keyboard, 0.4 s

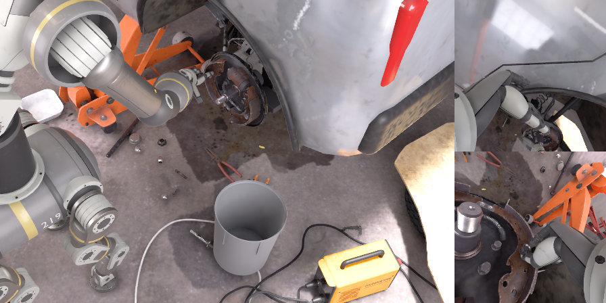R -2 1406 1406, 76 10 65, -44 80 39, 1, tips 16 30 104, 13 50 105, 6 37 55, -8 33 49, -18 33 45. L -267 1065 1418, 94 26 -24, -24 -3 -97, 81, tips 13 10 103, 18 -89 104, 3 -89 105, -11 -90 102, -24 -88 86. Camera 1915, 3 79 61, 100 -4 0

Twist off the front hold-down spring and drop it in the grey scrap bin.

R> d2 f1 s2 k8 q1 l8 x1 thumb -1 0 -1 middle 0 1 -1 ring 0 0 -1 little 0 1 -1
